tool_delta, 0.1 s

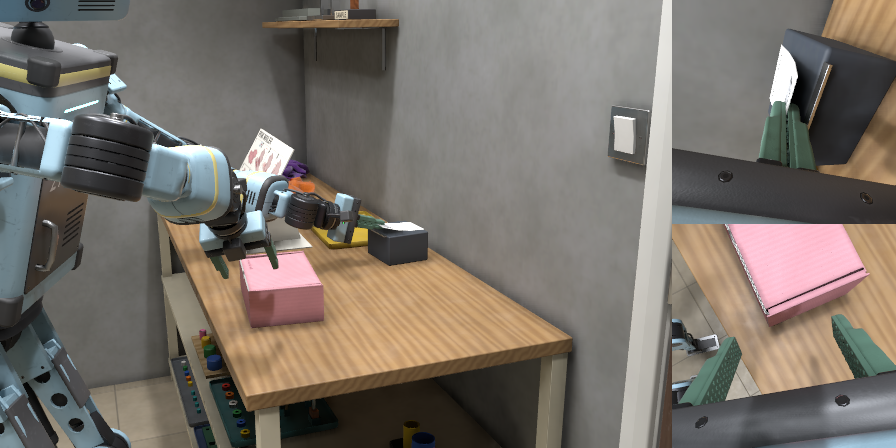R -168 430 1273, 17 81 56, 98 -19 -2, 84. L 97 480 1732, 89 27 38, -25 96 -11, 0. Base. Camera 572, 0 27 96, 100 2 0

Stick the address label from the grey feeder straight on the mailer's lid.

R500500500500500500500 L500499500500500500501 B500500500
